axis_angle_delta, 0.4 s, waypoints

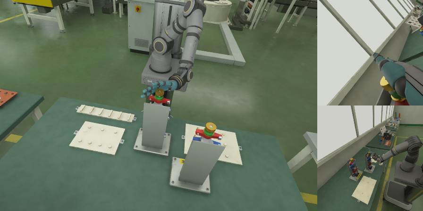R 563 85 324, 97 23 0, 23 -97 0, 24, tips 46 87 63, 22 121 81, 4 127 88. Base. Camera 1061 101 721, -75 -6 -66, -17 98 10

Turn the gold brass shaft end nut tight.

position: -1.9 3.4 0.1; rotation: -0.05 0.38 0.92 0.3; gripper: 2.5; index: 0.0 -0.1 0.1; middle: 0.0 0.2 -0.3
base: 0.0 0.0 0.0
